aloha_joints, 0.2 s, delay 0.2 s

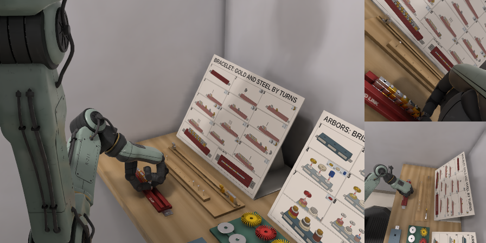R joints -63 -5 114 -45 -97 53, 379 261 18, 10 -22 -97, 99 -6 11, 0, tips 22 45 128, 25 65 130, 8 53 77, -13 51 68. Torso joints 650. Camera -12 -724 756, 39 80 -45, 89 -45 -2
[-1.100, -0.088, 1.990, -0.778, -1.690, 0.919, 0.00, 0.022, 0.045, 0.128, 0.025, 0.065, 0.130, 0.008, 0.053, 0.077, -0.013, 0.051, 0.068, 0.650]

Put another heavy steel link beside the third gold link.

[-1.101, -0.120, 2.011, -0.759, -1.627, 0.992, 0.00, 0.023, 0.050, 0.125, 0.026, 0.060, 0.127, 0.008, 0.053, 0.077, -0.013, 0.051, 0.068, 0.650]
